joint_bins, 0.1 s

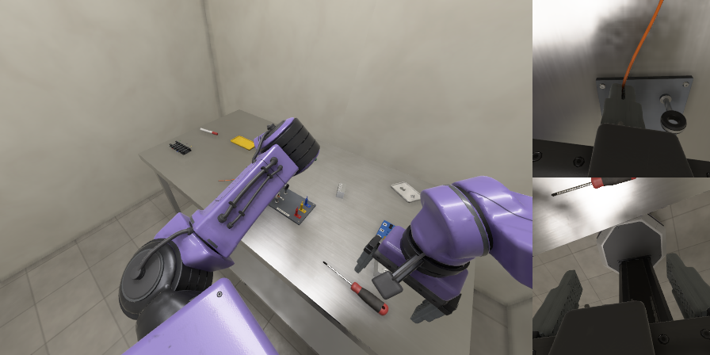R joints 153 7 57 108 129 76 -135, 358 23 267, 0 0 -100, 0 -100 0, 94. L joints 113 2 -48 82 78 -72 41, 492 503 61, 0 -11 -99, 100 -6 1, 2. Torso joints 731. Base. Camera 104 64 654, 48 57 -67, 77 -64 0

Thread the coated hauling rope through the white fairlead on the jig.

128 128 128 128 128 128 128 255 128 127 129 128 127 128 128 0 128 128 128 128
